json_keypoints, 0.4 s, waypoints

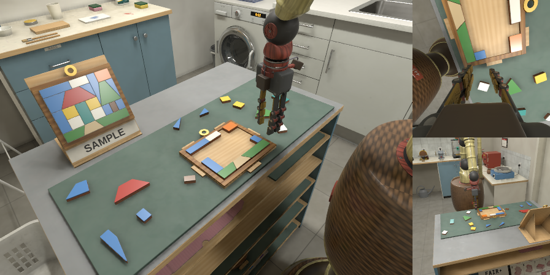R 435 -80 72, 0 1 -100, 92 -39 0, 44. Camera 205 543 545, 46 -62 -63, -82 -57 -4
{"arm": {"points": [434.8, -81.1, 192.4, 405.5, -67.7, 72.5, 464.1, -92.7, 72.3]}}

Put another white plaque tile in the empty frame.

{"arm": {"points": [410.2, -147.6, 177.7, 387.3, -125.6, 57.7, 434.0, -168.8, 57.8]}}
